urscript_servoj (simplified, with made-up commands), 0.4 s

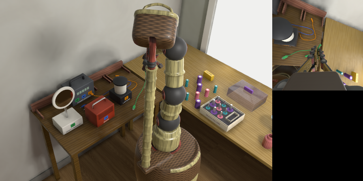R joints 25 -10 15 124 4 21 -49, 497 -204 1000, 46 -18 -87, 27 -90 33, 1. Torso joints 101. Base. Camera -783 827 2221, 61 -45 -65, -58 -81 2
servoj([0.4284, -0.1680, 0.2604, 2.1608, 0.0768, 0.3746, -0.8556])
rq_move(253)
set_torso([0.101])
set_base([0.000, 0.000, 0.0000])

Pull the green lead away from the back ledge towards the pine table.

servoj([0.5015, 0.0169, 0.3170, 2.0414, 0.0693, 0.2979, -0.9223])
rq_move(255)
set_base([0.000, 0.000, 0.0001])
